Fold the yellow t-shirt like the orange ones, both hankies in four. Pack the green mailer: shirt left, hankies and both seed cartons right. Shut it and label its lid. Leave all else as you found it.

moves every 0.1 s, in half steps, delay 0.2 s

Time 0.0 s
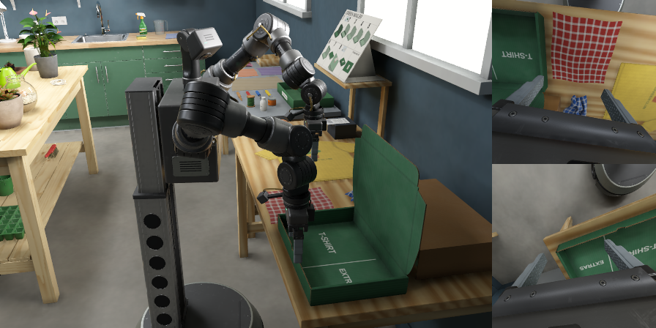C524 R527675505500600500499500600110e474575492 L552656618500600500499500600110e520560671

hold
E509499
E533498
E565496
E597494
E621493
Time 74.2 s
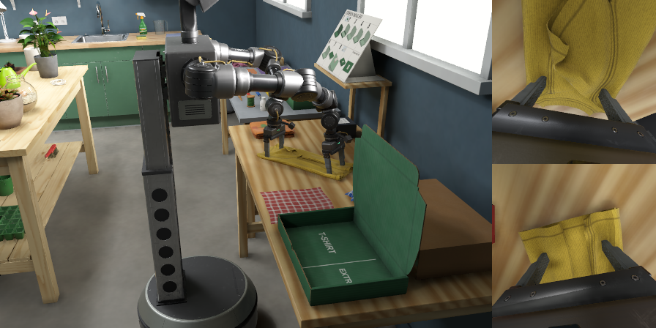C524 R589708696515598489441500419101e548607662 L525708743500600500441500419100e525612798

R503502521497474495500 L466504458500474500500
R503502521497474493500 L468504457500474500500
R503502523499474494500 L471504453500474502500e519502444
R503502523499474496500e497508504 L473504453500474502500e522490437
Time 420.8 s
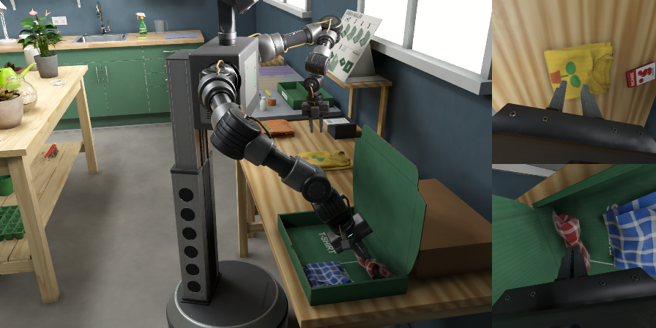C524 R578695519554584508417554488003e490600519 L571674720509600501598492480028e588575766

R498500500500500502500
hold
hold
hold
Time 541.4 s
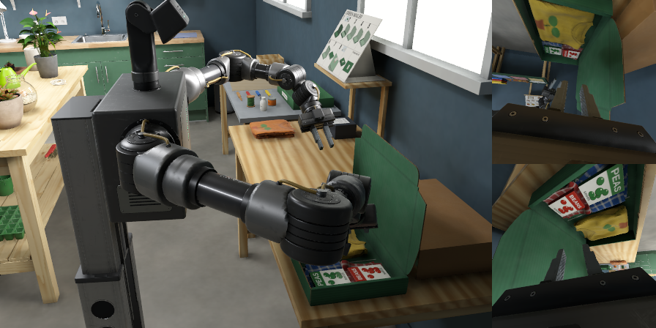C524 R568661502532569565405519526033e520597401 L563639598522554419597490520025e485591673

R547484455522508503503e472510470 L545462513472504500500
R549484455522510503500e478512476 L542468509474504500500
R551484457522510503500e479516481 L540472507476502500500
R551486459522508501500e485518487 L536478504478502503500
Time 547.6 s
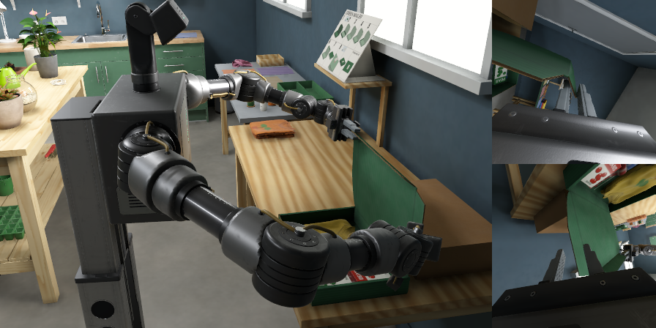C524 R594653480540542581410500544036e513605394 L580626583529502404512401502015e495607665

L500512500504498472500
L500514500504498468500
L500514500506500466500
L500514500506500466500
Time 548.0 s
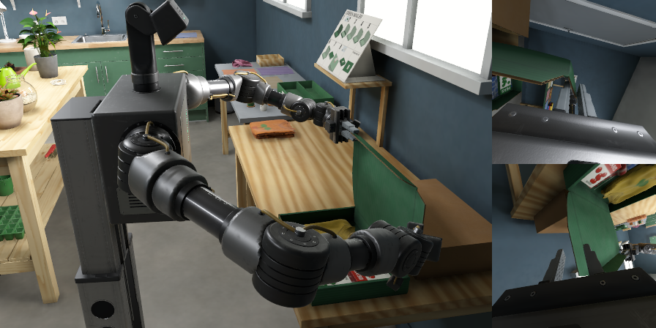C524 R594653480540542581410500544036e513605394 L580627583529498404494400500015e495609665

L500514500506500468500
L500514500506500468500
L500514500506500468500
L500514500506500468500
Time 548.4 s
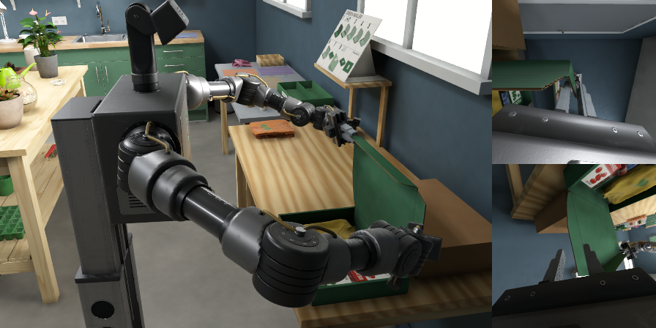C524 R595653480540542581410500544036e513605394 L580629583528496404471404496015e496610664

L502514500504500468500
L502514502504500468500
L502514500506500468500
L502514500506500466500
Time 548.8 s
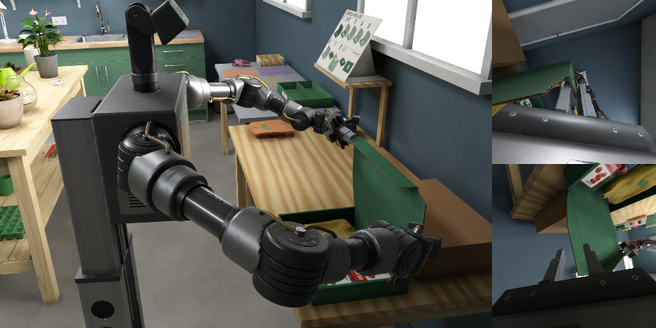C524 R595653480540542581410500544036e513605394 L580630583527493404453412493014e496612663

L504514500506500466500
L504514500504500468500
L504512502504500470500
L504512500506500474500
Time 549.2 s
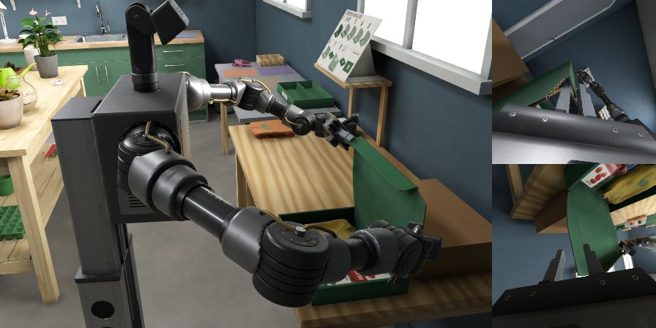C524 R595653480540542581410500544036e513605394 L580632583525490404432428489014e498614661

L504510500505500480500
hold
L500506500500500496500
hold
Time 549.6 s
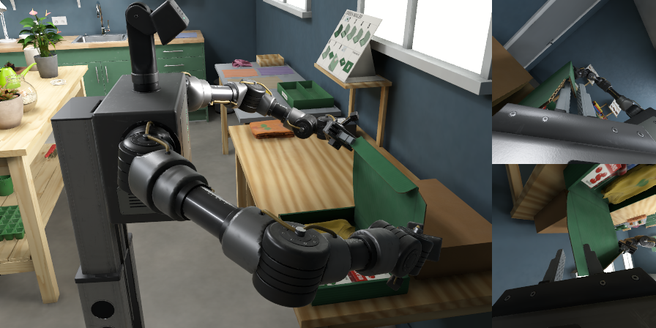C524 R595653480540542581410500544036e513605394 L580633583524489404422438487014e499615660

hold
hold
L502504500499502508493e504494498
L500502500497502516500e502492500
L500498500496500526504
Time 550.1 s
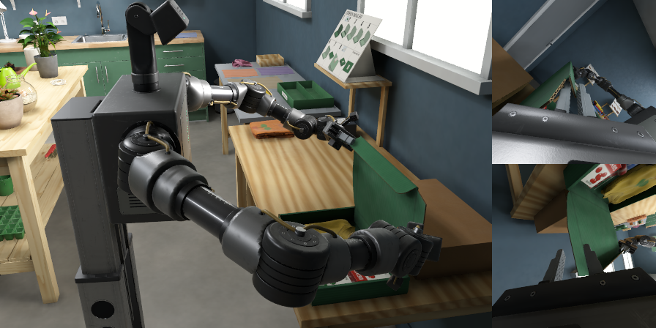C524 R595653480540542581410500544036e513605394 L580633583524489404422439488014e499616660

L498494502496500532511
L496492500494500536500
L496498500494500536500
L498500500493500538500
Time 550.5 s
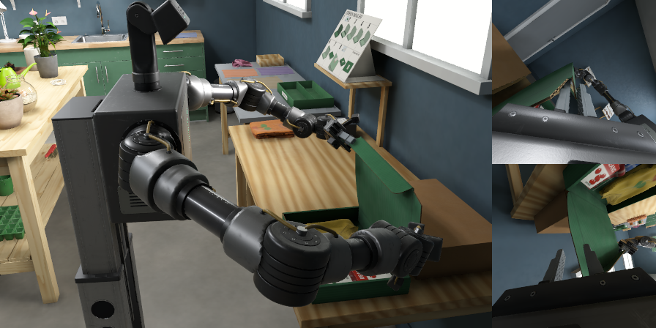C524 R595653480540542581410500544036e513604394 L580633583525491404434426490019e499613660

L500500500495500538505
L500500500495500538500
L498498500495500538500
L498496500495500538500
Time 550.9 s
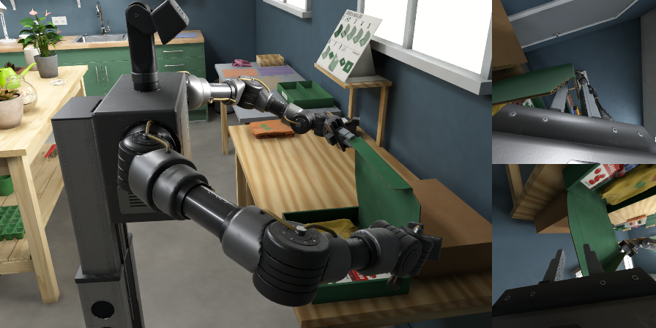C524 R595653480540542581410500544036e513604394 L580632583528494404458410494024e496612663

L498494500493500538505
L498496500494500536500
L498496502496500536500
L500496502496500530500
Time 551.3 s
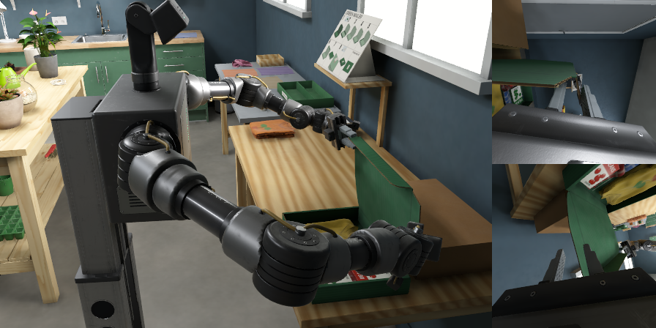C524 R595653480540542581410500544036e513604394 L579631583529497404484401498029e495611664

L500496500497500522500
hold
hold
L500500500500500500500
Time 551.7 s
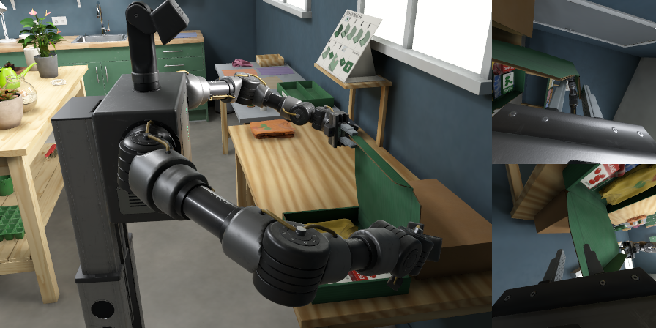C524 R595653480540542581410500544036e513604394 L579630583529500404502400500029e495610665

hold
hold
L500500500500500500511
hold
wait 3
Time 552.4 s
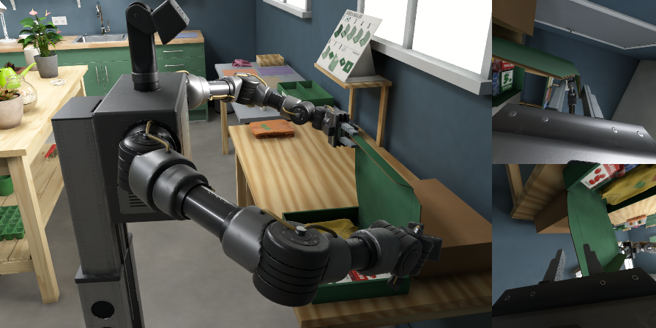C524 R595653480540542581410500544036e513604394 L579630583529500404504400501040e495610665

hold
L498500500500500500515
hold
hold
hold
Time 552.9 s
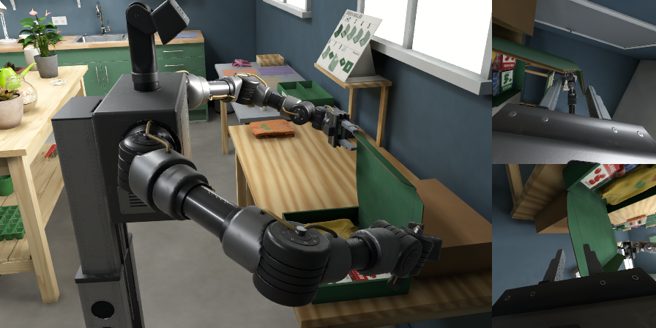C524 R595653480540542581410500544036e513604394 L579630583529500404504400501055e494610665

L500500500500500500520
hold
hold
L500498500
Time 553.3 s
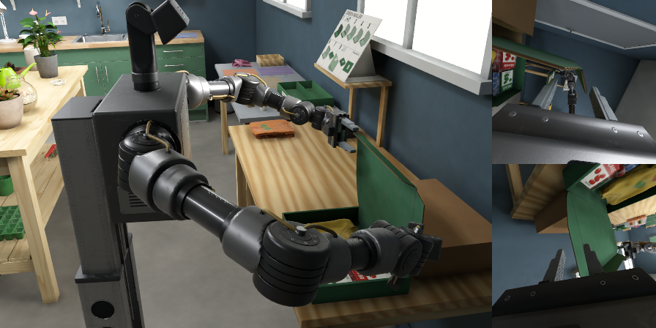C524 R595653480540542581410500544036e513604394 L579630583529500404504400501075e494610665

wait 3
R500496502 L499500508
R502494502502500498500 L497500516500500500497
R502490504 L496502528
R502488506502502498500 L496504536
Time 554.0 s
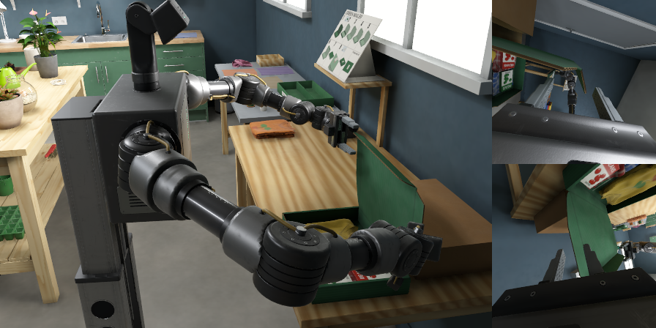C524 R595653480540542581410500544036e513604394 L579630584529500404504400501075e494610665

R501486508504502498500 L495504540500498504500
R502486506504500496500 L497506540497496508495
R502488504 L500506534493494518500
R502490504502502498500 L500506526490490525496
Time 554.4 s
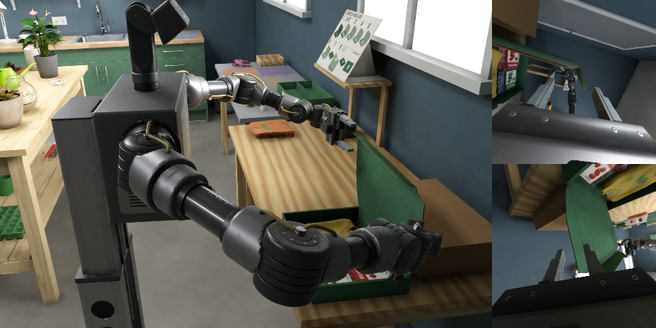C524 R595650482541540582411500545036e513605394 L579631591530501405505400501067e491610667

R502492504 L501504520488488529500
R500494504 L501506520490486529495
R500492504502500498500 L503506520490486531500e481496513
R500492504 L503506518488488531497
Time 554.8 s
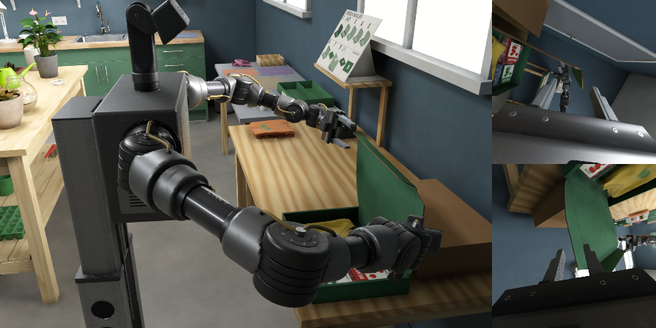C524 R596648482542538582411501545036e513605394 L579632596537500407523403509058e486611670

R502494502502500498500 L503508518488488529500
R502492502 L501508518490488529496
R500492504 L501510518490486529500
R500492504502500498500 L503510516490486529496
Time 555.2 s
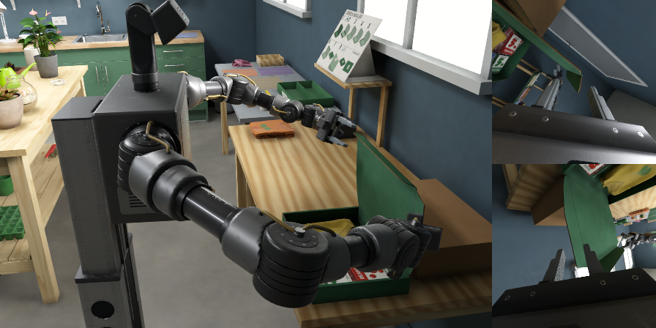C524 R596647483543537583411502545036e513605394 L579634600545502411542411519051e483611672

R502492504 L503510512490488529500
R502494502 L503512510488488529500
R502496502500502498500 L504510506488488529500
R500496502500502498497 L502508504490488531496
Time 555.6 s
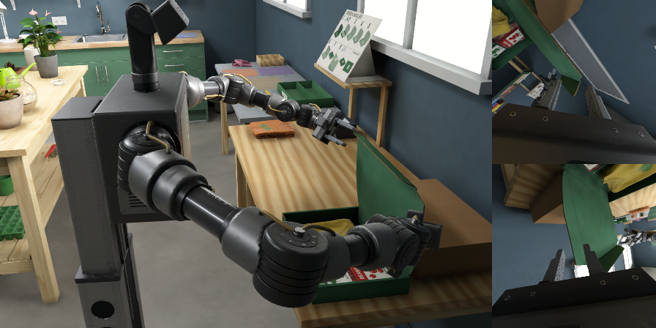C524 R596645484543535583411502545036e513605394 L580636603552506415557424530047e480612674

R500496502 L502504504490486531500
R500496500502500500500 L502504502490486529500
R500496502 L502506502490488529500
R500496502 L502508502490488529496
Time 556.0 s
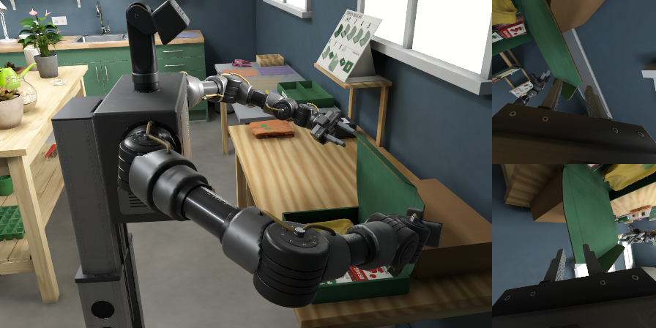C524 R596644484544535583411503546033e513605394 L581637604558511420569441542043e478611675

R500494502500500498500 L502506504488488529500
R500494502 L502506502488488529500
R500496502502500498500 L502506502490486529500e502486502
R502496502 L502506502490486529496
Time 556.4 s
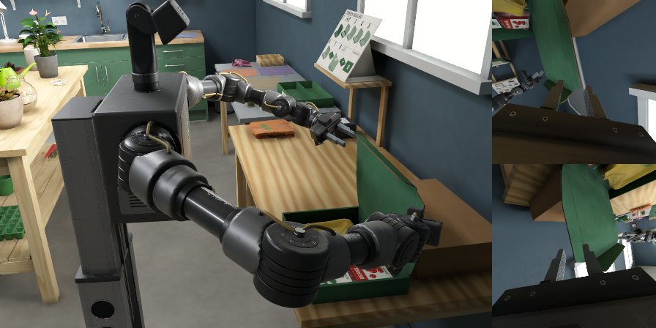C524 R596644485544534583411503546033e513605393 L581639605562518424576460552039e477610675

R502496502 L502508502490488529500
R500494502 L502508500490488529500
R500496502 L500506500490490527500
R500496502 L500506500493492522500
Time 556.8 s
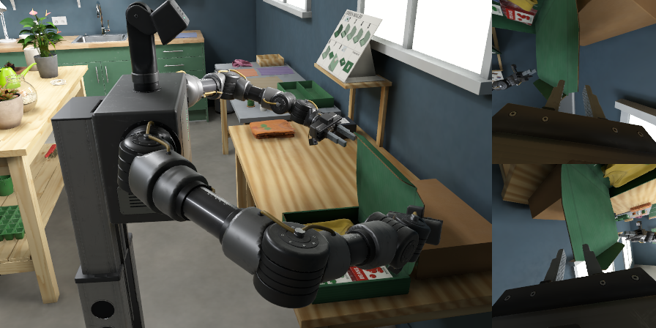C524 R597643485544533583411503546033e513605394 L581640605564526428577481561035e477608676

R500496502502502498500 L500504500495494516500
R500498500 L500502500497494512497
R500500498500500500500 L500500500
L500500500
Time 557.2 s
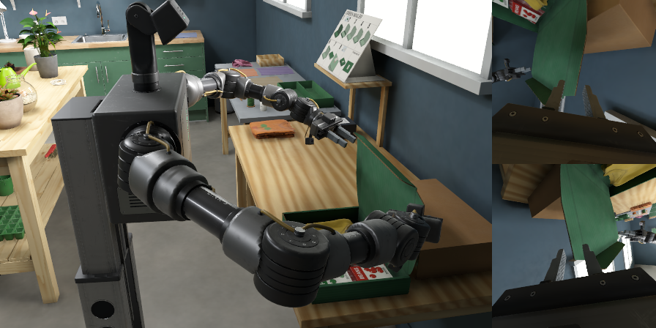C524 R597642486545532583412503547033e513605393 L582642605564532430575495566035e478607675

hold
hold
hold
hold
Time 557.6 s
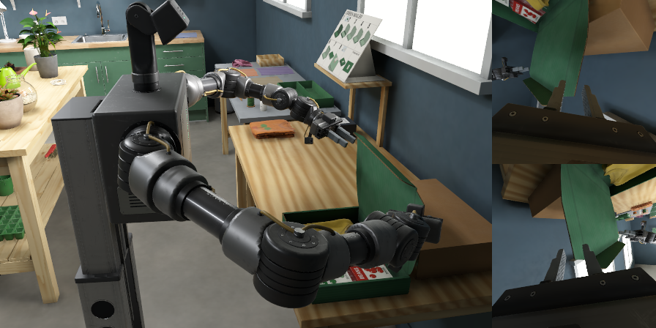C524 R597642485545532583412503547033e513605394 L582642605564532431574497567032e478607675

R500500504 L502500498
R503500508 L504500494
R505500510 L509500491
R507500513 L511500489
R509498517 L513498487
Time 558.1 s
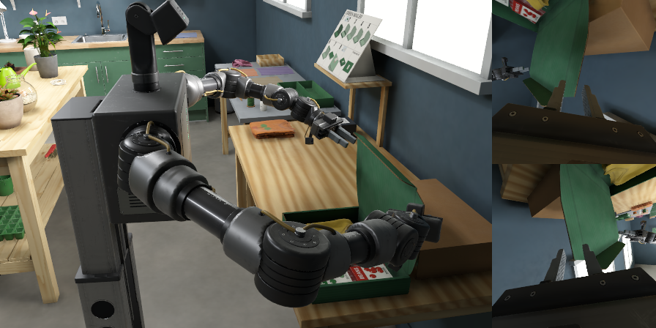C524 R597642487545532583412503547033e513605394 L583642604564532431574497567032e479607675

R511498521 L515498483
R513498523 L515498481
R513500523 L515500481
R511500521 L515500483
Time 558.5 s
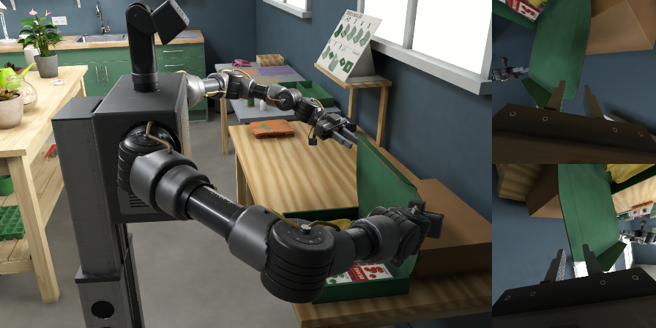C524 R599642491545532583412503547033e516606398 L586642601564532431574496567032e482608673

R509500517500500500493e511494513 L513500485498500500493
R503500510500502500500 L509498491
R500498506500504500489 L502500494500498500489
R498500502500506500500 L498500498500494500500
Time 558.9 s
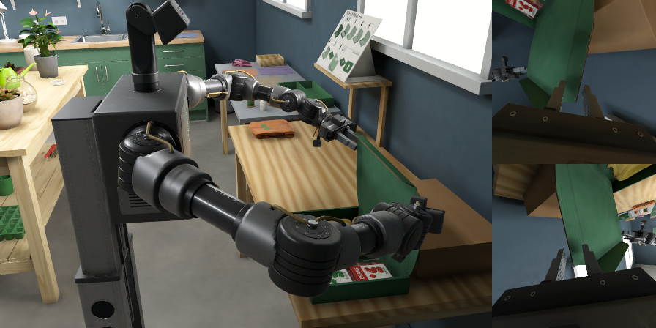C524 R601642494545532583412503547026e519605400 L588642598564532430574497567025e485609671

R498500498500508500500 L496500500500490500500
R494500498502514500500 L494500500500484500500
R492498499502520500500 L492498497500480500500
R490500501500524500500 L490500497500476500500
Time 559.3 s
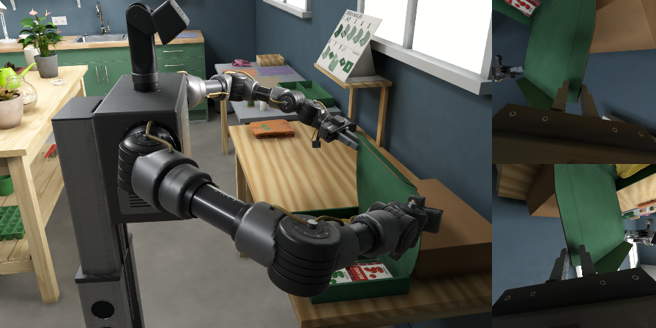C524 R601642494550532580415503553021e518606399 L588642598569532435569497572021e484609672

R490498499500526500500 L492498497498474500500
R490500501502526500500 L492500495498474500497
R492500503502526500500 L492500495498476500509e500500500
R492502505502524500500 L492500493498476500500e504504496
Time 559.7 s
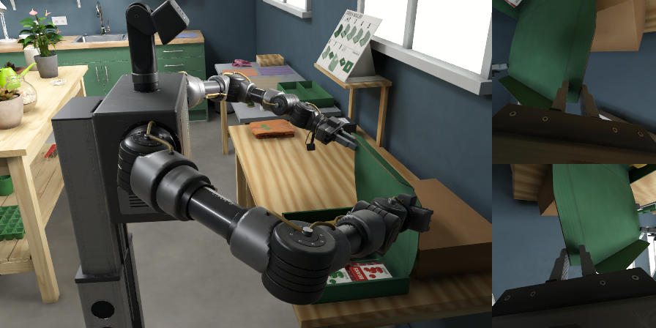C524 R599642494563532571425502566021e516607398 L586642598578532447557498582022e482610673

R490500505502524500500 L493500491498476500500e509508493
R489502509502522500500 L493500487498476500500
R489502511502522500500 L493500485498478500500
R489502513502522500500 L493500484498478500500
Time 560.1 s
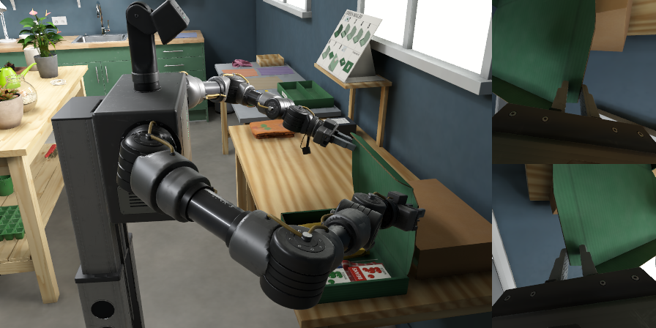C524 R598642494576531556440502580023e516610398 L584642598588531464538498592023e483612672

R487502517502522500500 L493500480498478500500
R487502521502520502500e522504528 L494500476498480500500
R484500527502516502497e524502530 L492500471498484500507
R484500533502512500500e522510532 L494500466498488500500
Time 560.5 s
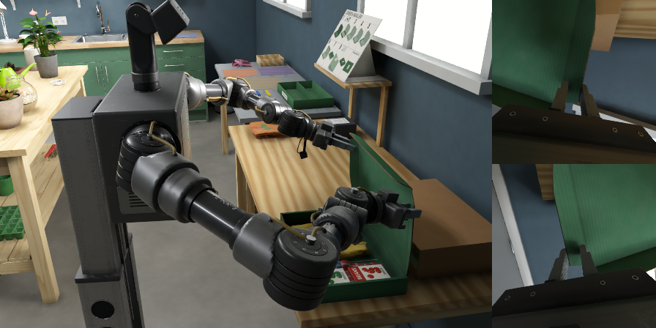C524 R596642494586531541456502590023e518612401 L583642597593531481520498598023e486615669

R484502533502508500500e518514529 L494498468498492500500
R486502529500498500500e511508517 L496500472500500500500
R491502519 L495500480
L497498486500506500500
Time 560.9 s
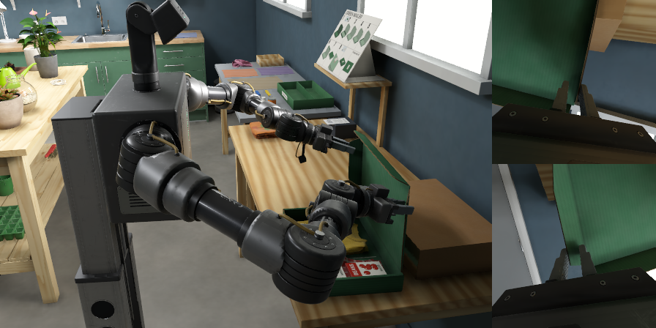C524 R593642498589531535463501593022e521614406 L582642592594531488513499599021e490618665

R497502510
hold
R500500500500500500500 L500500500500500500500
hold
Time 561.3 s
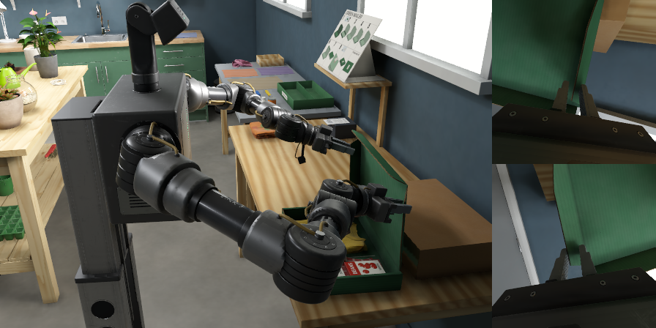C524 R593642499588531536462502592021e521614406 L581642591594532487514499599021e491618665

hold
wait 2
R498500506500498500504
R496500506500500500490
R496500506500500500490
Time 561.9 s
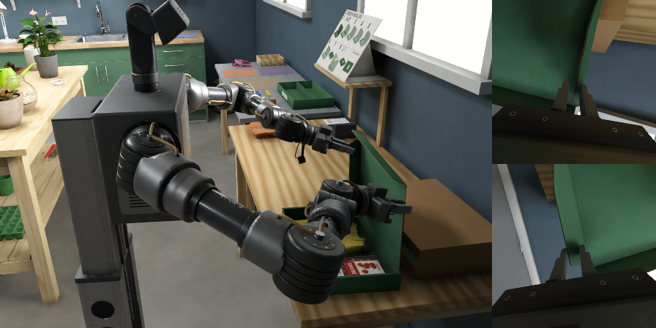C524 R593642498588531535463502593021e521614406 L581642592594532488513499599021e490618665

R493500508500500500493
hold
R496500506
hold
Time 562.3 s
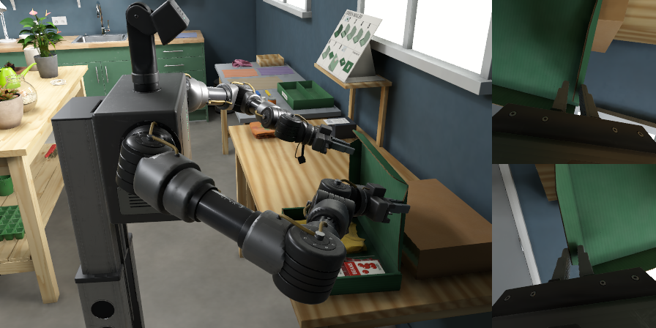C524 R592642499589531534464502593015e521614406 L581642592594532488513499599021e490618665

hold
R500500500500500500500 L500500500500500500500
hold
hold
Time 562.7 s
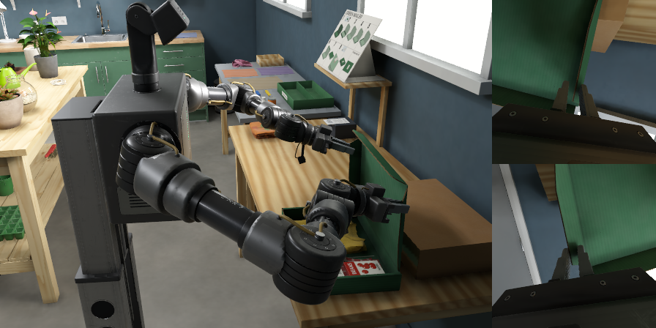C524 R592642498589531534464502593015e521614406 L581642592594532488513499599021e490618665

hold
hold
R498500504500502500500
R498500504500506500500
R496500506502512500500
